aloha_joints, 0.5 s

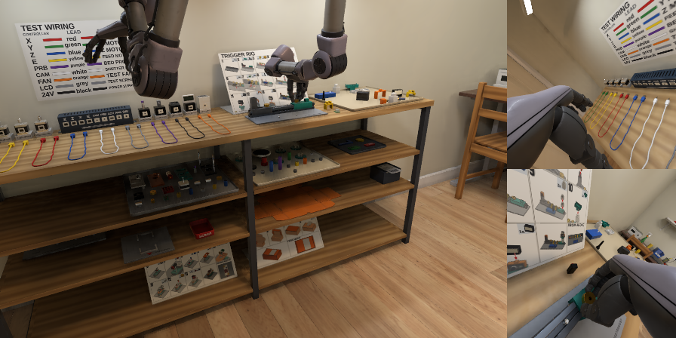R joints 4 8 85 -28 -84 84, 435 -429 913, 1 1 -100, 14 -99 -1, 19, tips 15 30 124, 22 63 125, 5 64 125, -12 43 55, -28 39 51. L joints 10 16 130 155 106 -144, 473 334 1141, 12 23 -97, -62 -74 -25, 96, tips 15 12 123, 26 -105 124, 5 -106 125, -16 -106 122, -40 -102 103. Torso joints 701. Base. Camera -711 622 1236, 75 -52 -39, -59 -81 -5
[0.177, 0.286, 2.272, 2.703, 1.850, -2.505, 1.00, 0.015, 0.012, 0.123, 0.026, -0.105, 0.124, 0.005, -0.106, 0.125, -0.016, -0.106, 0.122, -0.040, -0.102, 0.103, 0.077, 0.139, 1.480, -0.496, -1.465, 1.463, 0.20, 0.015, 0.030, 0.124, 0.022, 0.063, 0.125, 0.005, 0.064, 0.125, -0.012, 0.043, 0.055, -0.028, 0.039, 0.051, 0.701, 0.000, 0.000, 0.000]

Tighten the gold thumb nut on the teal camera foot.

[0.177, 0.289, 2.274, 2.707, 1.852, -2.503, 1.00, 0.015, 0.012, 0.123, 0.026, -0.105, 0.124, 0.005, -0.106, 0.125, -0.016, -0.106, 0.122, -0.040, -0.102, 0.103, 0.302, 0.120, 1.196, -0.451, -1.812, 2.028, 0.04, 0.016, 0.039, 0.121, 0.021, 0.057, 0.123, 0.005, 0.061, 0.123, -0.012, 0.043, 0.056, -0.027, 0.039, 0.051, 0.701, 0.000, 0.000, 0.000]
